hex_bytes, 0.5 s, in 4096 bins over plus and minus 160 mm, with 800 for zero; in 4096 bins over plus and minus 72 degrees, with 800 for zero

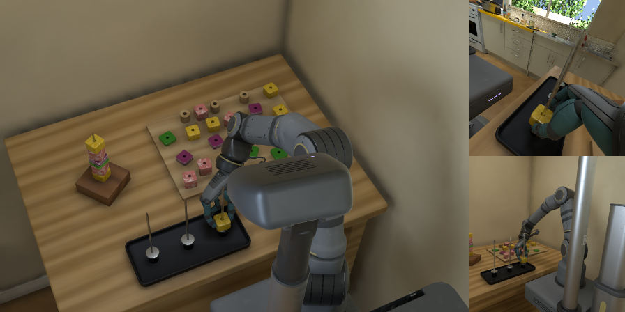R -5 1308 841, 21 90 -39, -88 0 -47, 17, tips 13 18 105, 12 58 105, 5 37 53. Base. Camera 1368, 1 79 62, 100 -2 0

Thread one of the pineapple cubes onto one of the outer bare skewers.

7F6800819800800800F727F17B680A7F984380E800800800800800800
